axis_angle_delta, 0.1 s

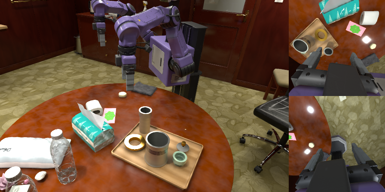R 479 -103 272, 0 0 -100, 0 -100 0, 94. L 452 442 253, 0 -1 -100, -7 -100 1, 94. Base. Camera 629 1133 614, -30 -80 -51, -95 32 4

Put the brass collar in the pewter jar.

right position: 0.0 0.0 0.0; rotation: -0.88 0.46 0.12 0.1
left position: -0.1 4.7 -4.3; rotation: 0.25 0.19 -0.95 1.6
base: 0.0 0.0 0.0
